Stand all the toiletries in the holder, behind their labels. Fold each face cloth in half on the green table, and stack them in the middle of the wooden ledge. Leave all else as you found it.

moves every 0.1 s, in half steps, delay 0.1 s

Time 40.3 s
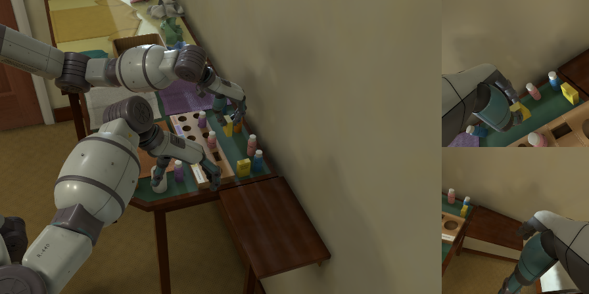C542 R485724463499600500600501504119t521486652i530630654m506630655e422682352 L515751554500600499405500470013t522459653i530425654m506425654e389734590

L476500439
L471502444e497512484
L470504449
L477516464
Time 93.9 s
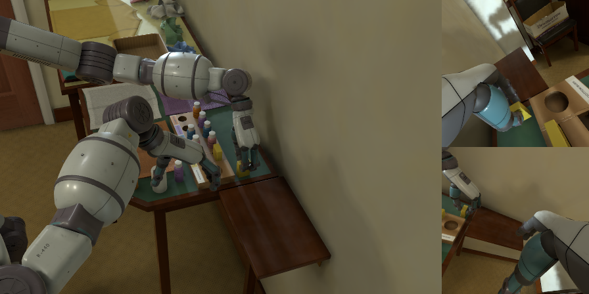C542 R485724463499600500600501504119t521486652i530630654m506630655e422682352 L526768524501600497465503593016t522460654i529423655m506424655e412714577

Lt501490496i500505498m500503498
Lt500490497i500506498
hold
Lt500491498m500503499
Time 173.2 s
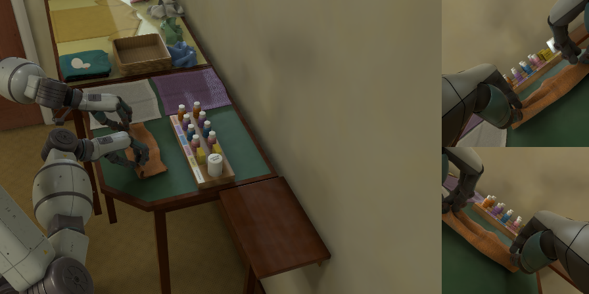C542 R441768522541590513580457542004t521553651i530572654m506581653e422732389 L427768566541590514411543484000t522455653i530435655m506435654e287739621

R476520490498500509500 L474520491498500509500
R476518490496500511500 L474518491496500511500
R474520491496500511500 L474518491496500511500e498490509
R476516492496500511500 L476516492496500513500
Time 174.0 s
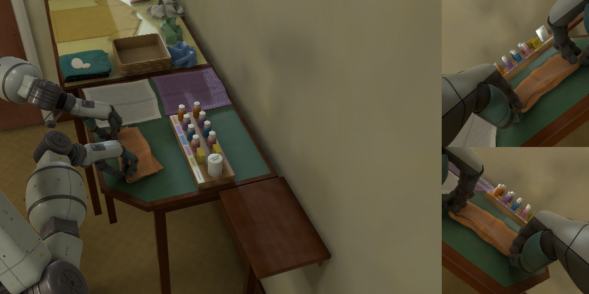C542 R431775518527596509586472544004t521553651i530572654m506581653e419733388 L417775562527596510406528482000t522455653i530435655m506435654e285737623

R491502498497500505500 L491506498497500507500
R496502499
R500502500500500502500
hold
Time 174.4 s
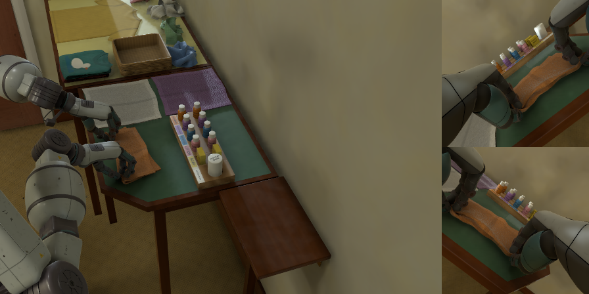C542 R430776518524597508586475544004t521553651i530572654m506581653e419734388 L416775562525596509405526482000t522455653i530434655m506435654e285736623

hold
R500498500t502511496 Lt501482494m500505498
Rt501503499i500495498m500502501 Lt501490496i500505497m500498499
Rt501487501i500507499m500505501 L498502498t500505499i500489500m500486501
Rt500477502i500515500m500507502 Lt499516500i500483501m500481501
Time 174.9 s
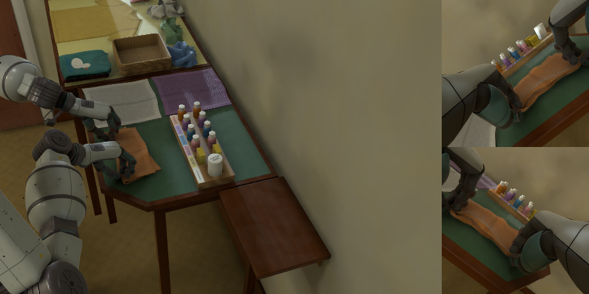C542 R430776518524597508586475544005t521552651i530572654m506582653e419733388 L416775562525597509405526482001t522455653i530433655m506434653e285736623

Rt500475502i500517501 L498502500t499519500i500478500m500484500
Rt500484501i500511501 Lt499515501i500481499m500486500
Rm500501500 Lt500511501i500490499m500493500
Lt500509501i500498500
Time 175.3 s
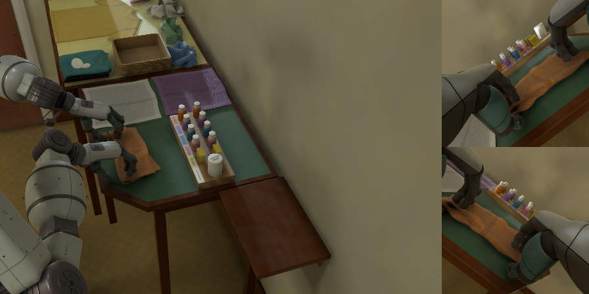C542 R430775518524597508586475544037t521531653i530588655m506588655e419733388 L416775562524597508405526482035t522467652i530410654m506413654e285736623

Rt500495501 Lt500510501i500502500
Rt500495501 Lt500510501i500503500
Rt500494501 Lt499511502i500502500
hold
Rt500494501 L500502498t500503501m500501500
R498500500t500493501 Lt500497500i500502500m500502500
Re506496501 L498502500t500495499i500503499
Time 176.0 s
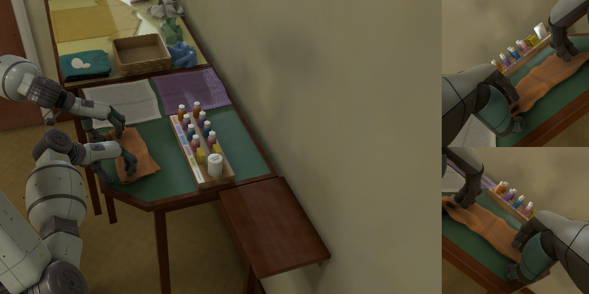C542 R430775518524597508586475544038t521530653i530589655m506588655e419733388 L416775562524597508405525482037t521470653i530412654m506412654e285736623

L500500500t501497500m500502500
R500500498 Lt500499500i500501500
R500498498 L502496500t500501501
Lt500502501
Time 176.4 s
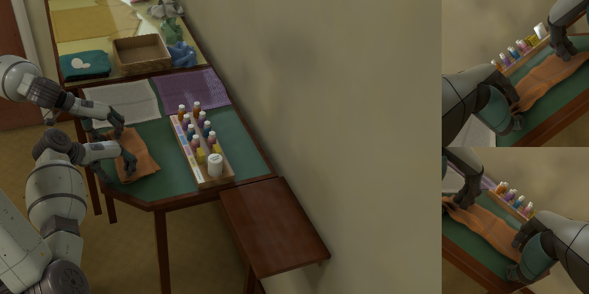C542 R430775518524597508586475544041t521527653i530589655m506588655e420733388 L416775562524597508405525482032t522466652i530414654m506414654e285736623

R500496500 L500494500
Rt500499500 L500496500m500501500
R502494502t500502500 L500494500
R502494502t500504500 L500494500
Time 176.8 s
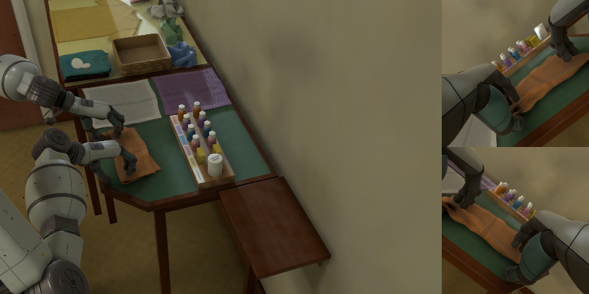C542 R429774518524597508586475544045t521523654i530589655m506588655e420733388 L416774562524597508405525482033t521468653i530414654m506414654e285736624

R502488502500500502500 L500488500
R502484500498500502500 L500484500498500502500
R504476501499500504500t500501499 L502478502499500504500
R506472501499498504500 L502474502497500507500t500504500i500498500m500497500
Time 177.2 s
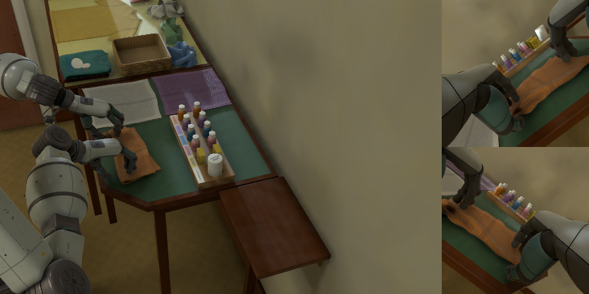C542 R430772518523597508586476544041t521527654i530589655m506588655e422732389 L416771562524597508405525482033t521468653i530414654m506415654e287736624

R509468502499498504500 L504470501497500507500
R511466502497500507500e524484510 L507466503498500509500
R511464506496500509500 L511466504498500511500
R515464505496500511500 L515466505496500511500
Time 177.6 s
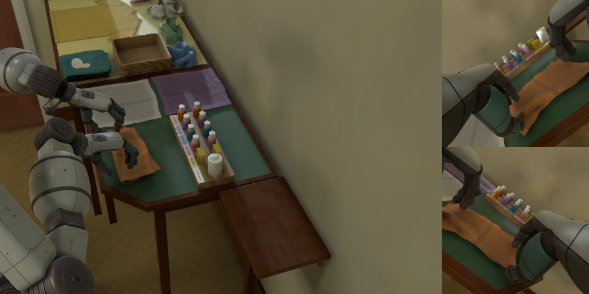C542 R432765518519598507587480545041t522527653i530589655m506588655e426729390 L416765562519598506404520482039t521472653i530412654m506412654e292735626

R517470505496500513500 L515470505496500511500
R517472505496500511500 L515472505496500511500
R513476506496500509500 L513476504498500509500e541498511
R509480504497500507500 L511482502498500509500e532496510
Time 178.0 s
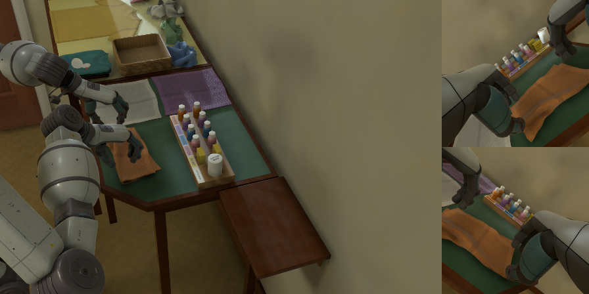C542 R434760519512599504588487545041t522527653i530589655m506588655e429727392 L419760563512599504403513481040t521472653i530412654m506412654e299736628

R507488503499500506500 L507488503e522498506
R504490501 L504492501
hold
R500498500 L500498500
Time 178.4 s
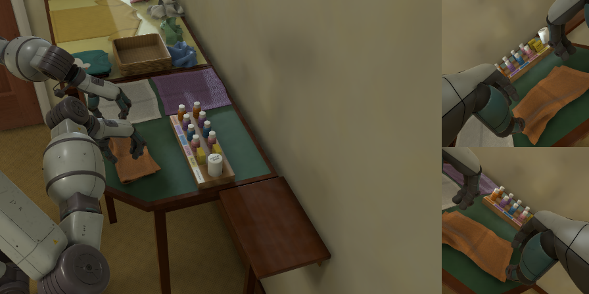C542 R436757519508600503589491545041t522527653i530589655m506588655e431726394 L420757563508600503402509481040t521472653i530412654m506412654e303735629

hold
R500500502498500500500
hold
R500500500
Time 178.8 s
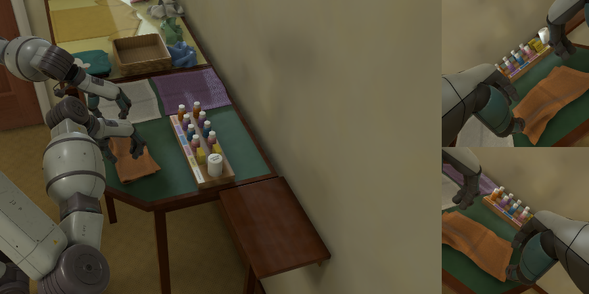C542 R436757519508600503589491545041t522527653i530589655m506588655e431726394 L420757563509600503402509481040t521472653i530412654m506412654e303735629

R502502500t500498500i500502500m500502500 L500500502498500502500t500502500i500498500m500498500
R502504502 L502502502
R507506505500498502500 L507506505498498502500
R512510508499498504500 L511512506499496504500
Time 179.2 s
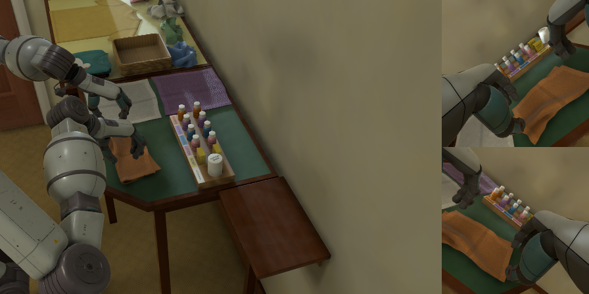C542 R436757520508600502589491546044t521526653i530590655m506590655e431726394 L420757564507600502402508481043t521474653i530411654m506410654e304735629

R518514511499498506500 L516514511497496507500
R521520516497496507500e509492506 L521518514496496509500
R526522517497494507500e512490508 L523522516496494511500
R528524517497494507500e512492508 L523526516496492511500
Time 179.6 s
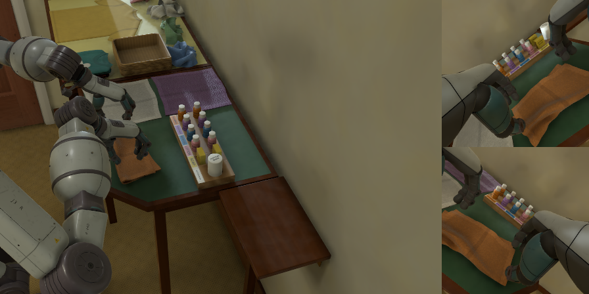C542 R439760522505600502588495547044t521525653i530591655m506590655e432725395 L423760565503600501402503479043t521474653i530410654m506410654e306736628

R525530516498494509500 L521530514496494511500
R525530514498496509500 L519530513498496509500
R519532513 L514532510
R512536508500498502500 L507534507498498502500
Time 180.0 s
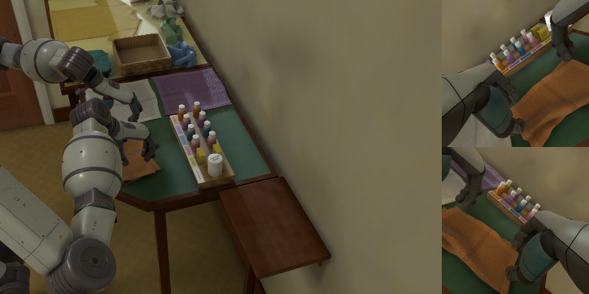C542 R444766525498600499586502551044t521525653i530591655m506590655e434725397 L427767568495600498403495475043t521474653i530410654m506410654e311739626

R505534505 L503530504
R502528502 L500526502
R500520500 L500520500
R500514500 L500512500
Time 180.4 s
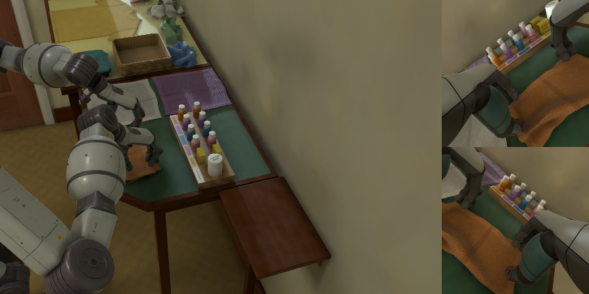C542 R445772526498600499586502552044t521525653i530591655m506590655e432727397 L428772569495600497404494474043t521474653i530410654m506410654e310740625

R500510500 L500506500
L500504500
hold
hold
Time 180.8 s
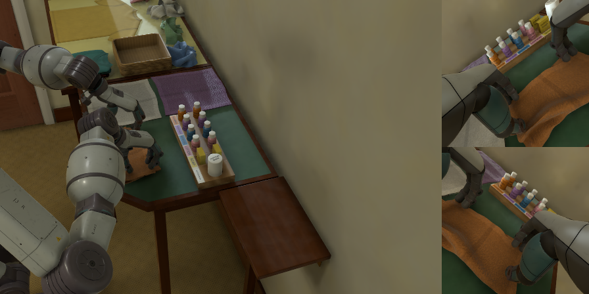C542 R445774526498600499586502552044t521525653i530591655m506590655e432727397 L428774569495600497404494474043t521474653i530410654m506410654e309740625

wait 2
R500502500 L500502500
R500504500 L500506500
R500506500 L500508500
R500504500 L500508500
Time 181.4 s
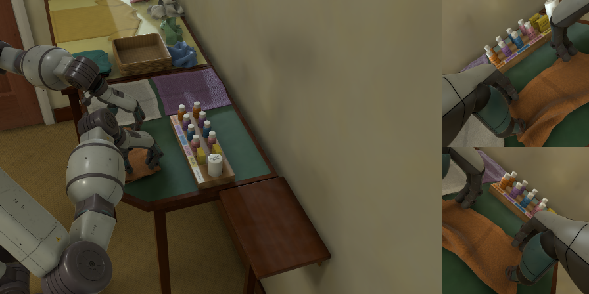C542 R445775526498600499586502552044t521525653i530591655m506590655e432727397 L428775569495600497404494474043t521474653i530410654m506410654e309740624

R500504498 L500506500
R500504498 L500506500
R500504500
hold
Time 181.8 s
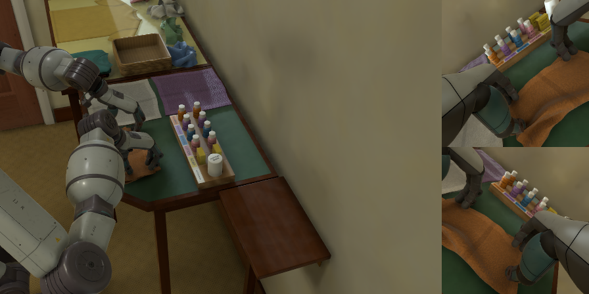C542 R445775526498600499586502552045t521525653i530591655m506590655e431727397 L428776569495600497404494474043t521474653i530410654m506410654e309740624

hold
hold
R500502500e504494499 L500502500i500499501
Ri499499500 L500504500
hold
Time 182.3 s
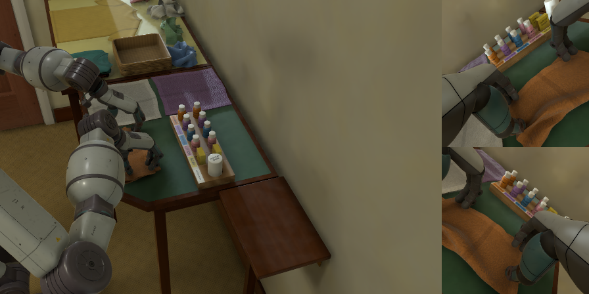C542 R445776526499600499586502551044t521525653i530591655m506590655e431727397 L428776569495600498404494474043t521474653i530410655m506410654e309740624

Lt501501500m500499500
Rm500501500 Lm500499501
hold
Li500499500
Rt500503500i501496500m500496500 Lt500497500i500505500m500503500
Rt500504500i501495500m500495500 Lt500495500i500506500m500505500
Ri500495500 Li500507500m500506500
Rt500503500i500495500m500495500 Lt500495500i500508499m500506500
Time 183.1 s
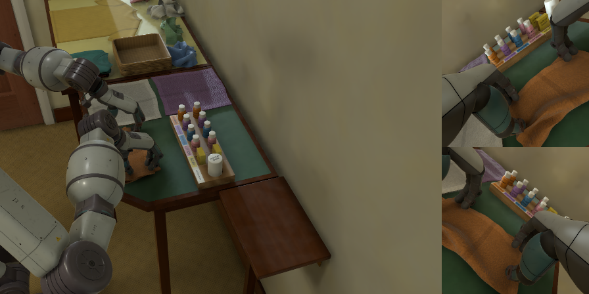C542 R445776526499600499586502552040t521527653i530587655m506588655e432727397 L428776569495600498404495474041t521473653i530412655m506412655e308740624

Rt500503500i500495500m500495500 Lt500496500i500508499m500506499
Rt500503500i500494500m500495500 Lt500495500i500507500m500506500
Rt500503500i500494500m500495500 Lt500495500i500506500m500506500
Rt500504500i500494500m500495500 Lt500495500i500506500m500505500
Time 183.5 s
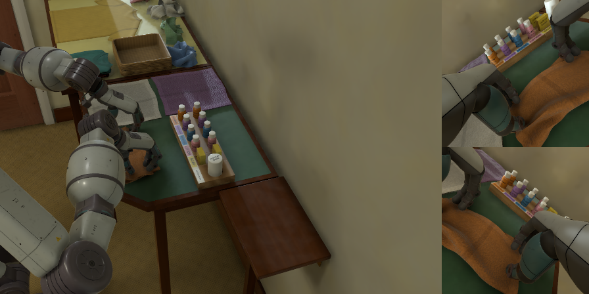C542 R445776526499600499586502552031t522530653i530582655m506583655e432727397 L428776569495600498404495474030t522469653i530419655m506418655e308740624

Rt500504500i500494500m500495500 Lt500494499i500508499m500506499
Rt500504500i500493500m500495500 Lt500494499i500508499m500506499
Rt500504500i500493499m500495499 Lt500494500i500507500m500505500
Rt500504500i500493499m500494500 Lt500495500i500506500m500505500
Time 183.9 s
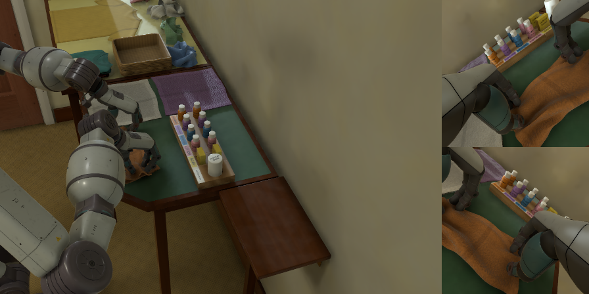C542 R445776526498600499586502552021t522535653i530575655m506576655e432727397 L428776569495600497404494474018t522464653i530427655m506425654e308740624

Rt500504500i500493499m500495500 Lt500495500i500507499m500505500
Rt500505500m500495500 Lt500493500i500509499m500506500
Rt500505500i500495500m500494500 Lt500492499m500506499
Rt500505500i500495500m500495500 Lt500497499i500507499m500506499
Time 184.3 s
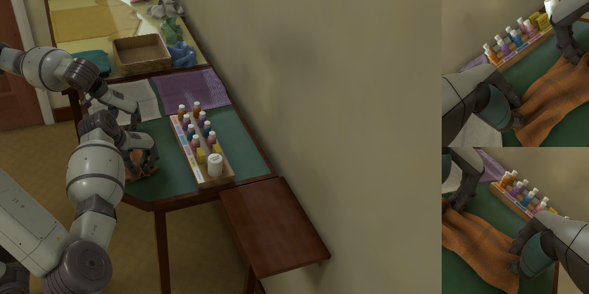C542 R445776526498600499586502552011t522538653i530568655m506571655e432727397 L428776569495600497404494474011t522462654i530432655m506429655e308740624

Rt500505500i500495500m500495500 Lm500506500
Rt499506500i500494499m500494500 Li499503499m500506500
Rt499507500m500494500 Lm500506499
Rt499508499 Lt500492498i499505498m500502498
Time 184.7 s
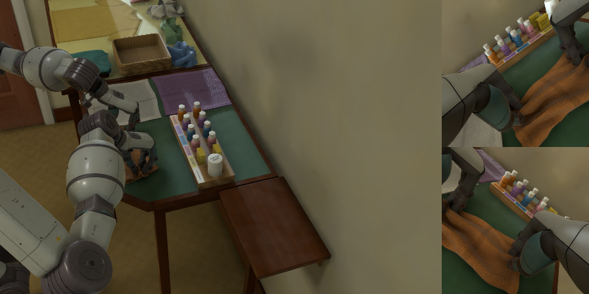C542 R445776526498600499586502552003t522542654i530565655m506565655e432727397 L428776569495600497404494474006t522462654i530436655m505435656e309740624

Rt500510497i499492498m500496498 Lt501485497i500510497m501504497
Rt501518494i499487495m501494496 Lt501479494i499514495m501505496
Rt502523492i499484494m501492496 Lt501479494m501506497
Lt501479493i499514494m500506497
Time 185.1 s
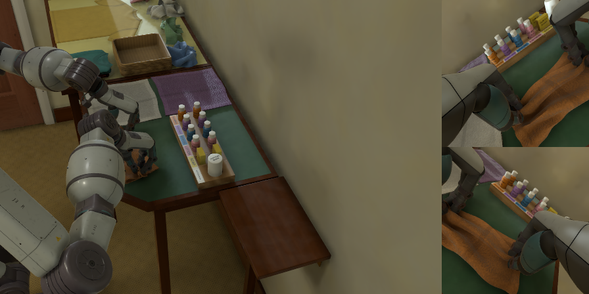C542 R445775526498600499586502552000t522542654i530562655m506562655e432727397 L428776569495600497404494474002t522459654i529437655m506436654e308740624

Rm500494497
hold
hold
Lt501480494m501505498
